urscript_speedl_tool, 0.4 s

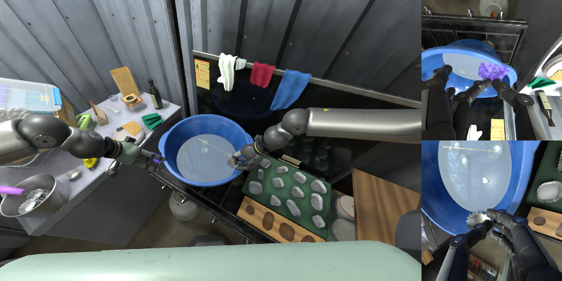R 127 561 333, -38 92 12, 87 40 -29, 0, tips 0 -8 145, 23 -1 145, 0 7 148, -23 1 145. L -269 497 331, 26 87 43, -85 -1 53, 0, tips 0 9 146, 23 -77 145, 0 -6 148, -23 -77 145. Base. Head -2 50. Camera 1518, 0 77 64, 100 0 0

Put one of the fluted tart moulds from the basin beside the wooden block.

speedl(in_tool([0.000, 0.000, 0.000, 0.00, 0.00, 0.00]), a=5) # right
rq_move(255) # right
set_thumb([0.000, 0.000, 0.000]) # right
set_index([0.000, 0.000, 0.000]) # right
set_middle([0.000, 0.000, 0.000]) # right
set_ring([0.000, 0.000, 0.000]) # right
speedl(in_tool([0.000, -0.001, 0.000, 0.00, 0.00, 0.00]), a=5) # left
rq_move(255) # left
set_thumb([0.000, 0.000, 0.000]) # left
set_index([0.000, 0.000, 0.000]) # left
set_middle([0.000, 0.000, 0.000]) # left
set_ring([0.000, 0.000, 0.000]) # left
set_base([0.005, 0.000, -0.422])
set_head([0.00, 0.00])
